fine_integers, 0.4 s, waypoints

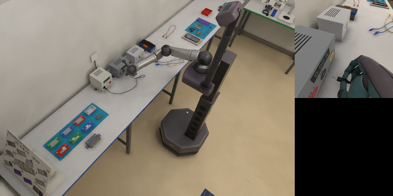R 626 248 38, 45 13 -88, -6 -98 -18, 0, tips 17 35 106, 19 55 108, 6 45 63, -10 43 56, -22 42 51. Base. Camera -286 1406 1612, 31 -53 -79, -81 -59 8
62629,24826,3790,-28990,1443,-6883,8,1742,3480,10592,1867,5507,10790,617,4468,6261,-972,4325,5568,-2199,4189,5072,0,0,0

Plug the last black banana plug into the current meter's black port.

64629,24797,3790,-29069,1403,-6820,53,1790,4031,10293,1968,4873,10460,616,4439,6326,-982,4348,5556,-2134,4107,5130,5,3,-1
